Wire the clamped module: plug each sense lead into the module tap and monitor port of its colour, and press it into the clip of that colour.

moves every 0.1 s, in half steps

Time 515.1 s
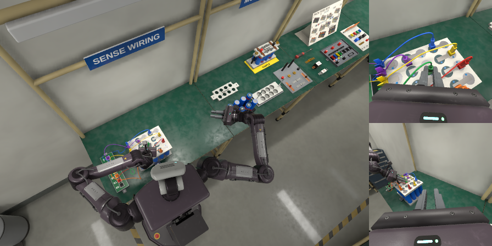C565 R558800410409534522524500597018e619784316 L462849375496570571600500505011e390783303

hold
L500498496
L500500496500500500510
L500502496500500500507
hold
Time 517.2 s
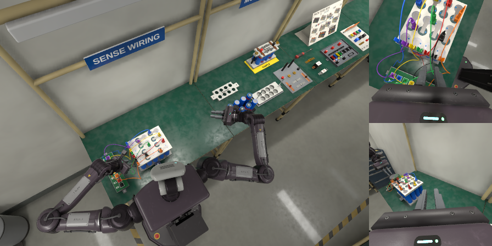C565 R558800410408534522524500597018e619783316 L436843341527590534578500438018e375771256

L501526498500502500500
hold
L501500498
hold
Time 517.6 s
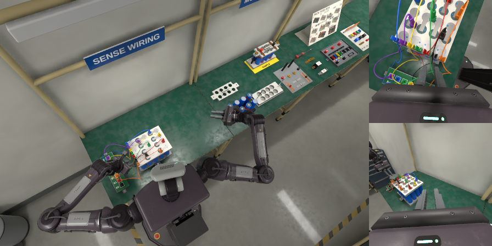C565 R558800410408534522524500597018e619783316 L436845341527590534578500437018e375772257

hold
L503512502
L507528507
L511534509
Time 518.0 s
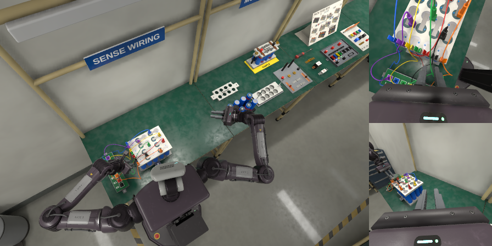C565 R558800410408534522524500597018e619783316 L437849342527590534578500438018e375774259

L511532509500498500500
L506528509
L507522504
L503512502
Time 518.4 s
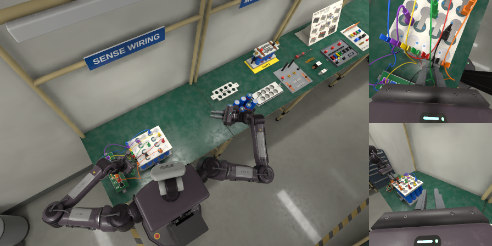C565 R558800410408534522524500597018e619783316 L439855344527590534579500438018e375777262

hold
hold
L499498497500500500497
L499498497500500500496
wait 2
